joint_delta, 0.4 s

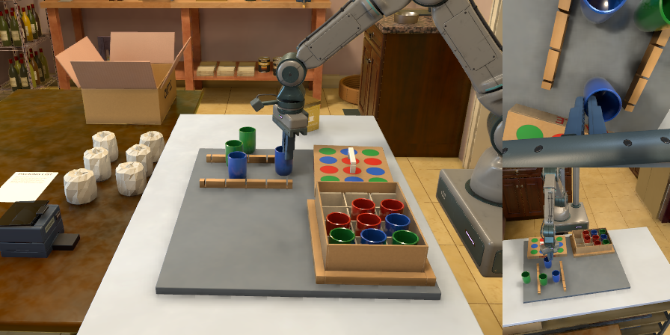R joints 15 31 4 101 -5 47 -31, 565 -118 80, 2 -4 -100, 38 -92 4, 5. Torso joints 573. Base. Camera 613 1116 632, 3 -90 -43, -100 -4 0

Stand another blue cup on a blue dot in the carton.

R503467504478504556490501 B500500500
